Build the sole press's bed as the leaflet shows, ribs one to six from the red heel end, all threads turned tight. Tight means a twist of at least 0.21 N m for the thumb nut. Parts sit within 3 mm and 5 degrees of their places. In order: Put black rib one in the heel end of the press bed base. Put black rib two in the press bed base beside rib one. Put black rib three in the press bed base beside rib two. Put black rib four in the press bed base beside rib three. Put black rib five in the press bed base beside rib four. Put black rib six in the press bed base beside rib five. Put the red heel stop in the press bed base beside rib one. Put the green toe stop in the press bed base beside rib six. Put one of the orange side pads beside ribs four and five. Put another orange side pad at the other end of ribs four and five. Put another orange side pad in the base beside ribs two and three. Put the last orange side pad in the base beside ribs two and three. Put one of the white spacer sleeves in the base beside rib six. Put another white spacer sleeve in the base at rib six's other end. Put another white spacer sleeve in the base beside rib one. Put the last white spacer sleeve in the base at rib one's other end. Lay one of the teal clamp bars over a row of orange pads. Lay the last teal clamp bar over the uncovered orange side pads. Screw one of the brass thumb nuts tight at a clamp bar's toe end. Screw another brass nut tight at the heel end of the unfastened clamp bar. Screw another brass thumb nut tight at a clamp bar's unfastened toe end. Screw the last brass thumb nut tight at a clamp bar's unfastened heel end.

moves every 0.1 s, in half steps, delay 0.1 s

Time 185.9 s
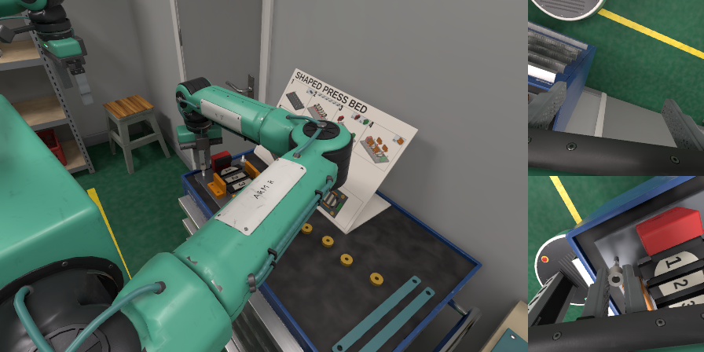C540 R460636414499600500594501535016e524573346 L391584414500600499428501569110e301548410

R502510497500480500500
R499510497502470501500
R499508497502468501500
R499510497500468500500
R499508497500470500500
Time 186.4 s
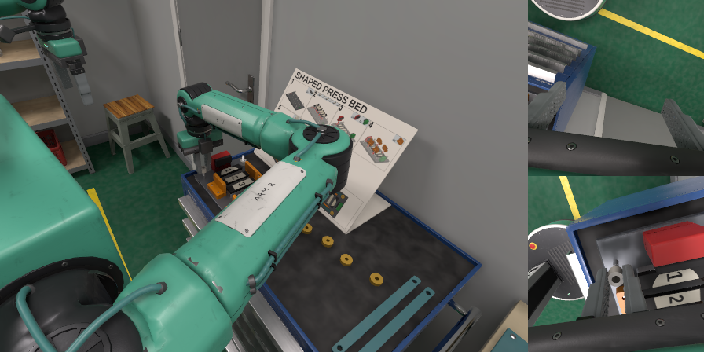C540 R461639414499600500582501558016e524575347 L391584414500600499428501569110e301548410

R499508497500476500500
R501508496
R501510496
R501510496
R499508497
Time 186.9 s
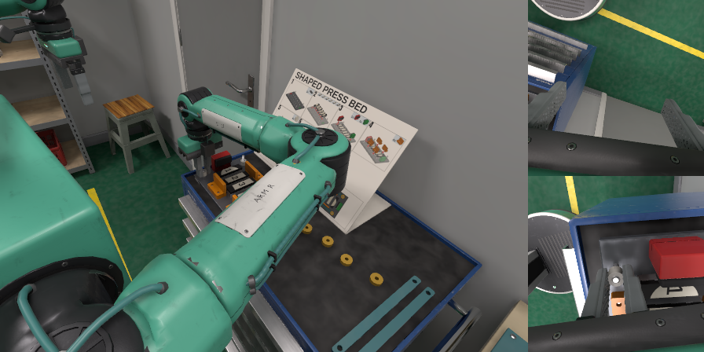C540 R460641414499600500575501566016e524576347 L391584414500600499428501569110e301548410

R499508497
R499508497
R501508498
R501508498
R499508497
